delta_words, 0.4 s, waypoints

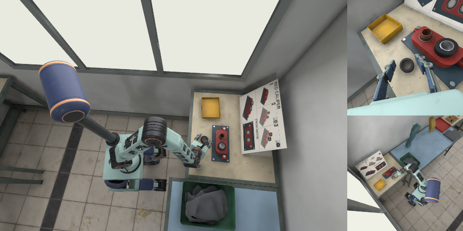R 143 1159 294, 37 71 60, 84 2 -53, 66. Camera 1212, -5 93 37, 100 5 0

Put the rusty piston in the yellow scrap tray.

R right 56 up 64 away 5 tipaway 1 cw 3 tipright 1 close 7
